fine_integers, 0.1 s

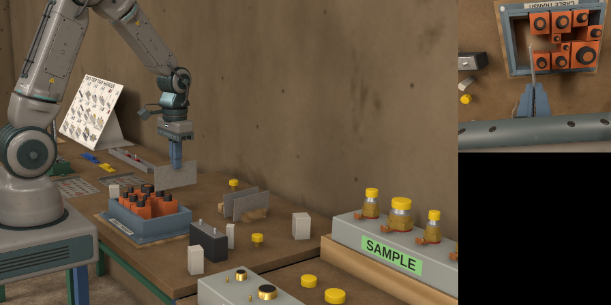R 462 54 176, 1 0 -100, -4 100 0, 2. Base. Camera -293 -1347 629, 53 81 -26, 84 -55 1
46183,5395,17640,-567,31331,-35,241,0,0,0

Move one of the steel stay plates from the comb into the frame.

41708,5087,17234,-295,31456,-75,0,0,0,-1
